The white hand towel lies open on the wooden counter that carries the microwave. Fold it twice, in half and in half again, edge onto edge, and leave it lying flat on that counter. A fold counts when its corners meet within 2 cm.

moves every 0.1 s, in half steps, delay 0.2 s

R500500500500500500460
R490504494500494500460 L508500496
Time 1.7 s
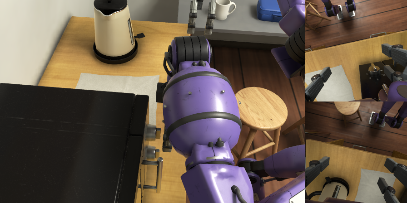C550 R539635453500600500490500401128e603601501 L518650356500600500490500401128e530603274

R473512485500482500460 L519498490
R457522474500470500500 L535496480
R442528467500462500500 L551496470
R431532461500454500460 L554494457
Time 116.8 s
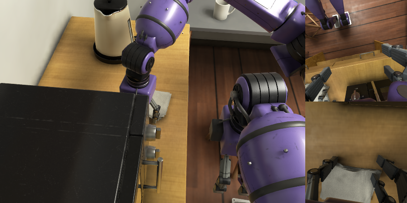C550 R490684392498600501404498529097e539592453 L545649330500600499490499401128e558600247

hold
R499508502502502501506
R496510502
R495510503499500502500
hold
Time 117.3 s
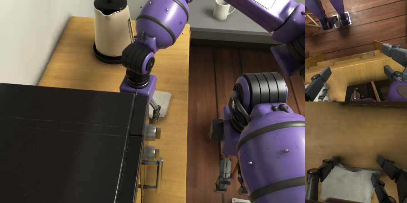C550 R490684392498600501404497529098e539592453 L545649330500600499490499401128e558600247

hold
hold
R497506500
hold
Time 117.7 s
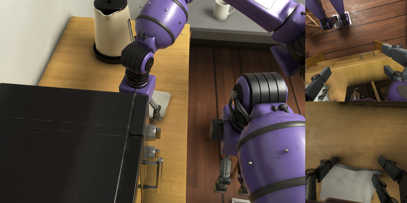C550 R489685392498600500404498529104e539593453 L545649330500600499490499401128e558600247

R499506502
hold
hold
R496508502502500501507
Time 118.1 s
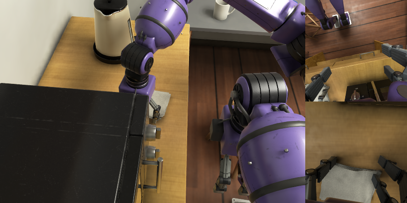C550 R489685392498600500404498529104e539593453 L545649330500600499490499401128e558600247

R495510503
R495510503
R496510502
hold
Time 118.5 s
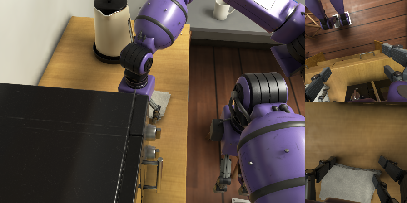C550 R488685392498600501404498529111e539593453 L545649330500600499490499401128e558600247

R499506502499500502497
hold
R499506502502500501496
R499506502502500501508
